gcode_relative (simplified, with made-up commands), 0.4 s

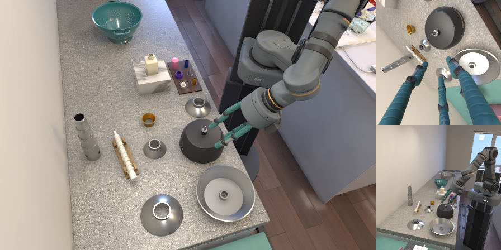R 466 -129 208, 8 -51 -85, -50 72 -48, 58. Base. Camera 978 -176 912, -60 -7 -80, -21 97 8

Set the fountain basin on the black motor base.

G91 G1 X18.0 Y13.0 Z-25.5 A7.8 B-7.3 C-11.3 S58.0
